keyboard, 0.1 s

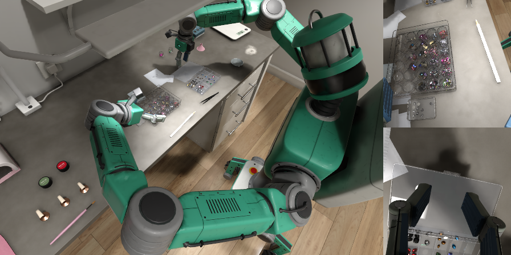R -7 691 895, -7 100 6, 61 0 79, 38. L -116 621 526, 50 57 65, 79 0 -61, 116. Base. Camera 749, 5 81 58, 100 -6 0

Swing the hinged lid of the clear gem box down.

R> d1 r1 L> d1 w1
